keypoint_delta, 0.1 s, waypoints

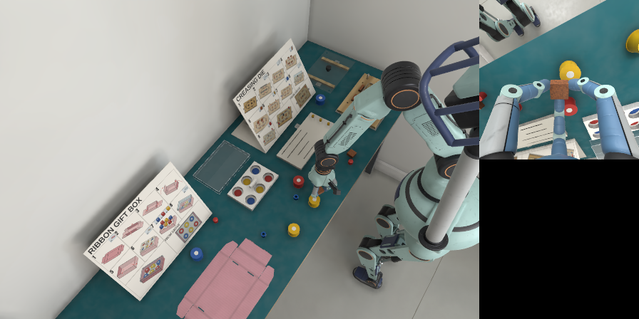R 198 1364 727, -1 100 0, -100 -1 1, 29, tips 0 -24 146, 21 12 146, -17 10 145. Base. Camera 1443, -7 84 54, 100 8 0

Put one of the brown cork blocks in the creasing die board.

R528496549486499497518500506t500507497i491492496m504498498 B500500500
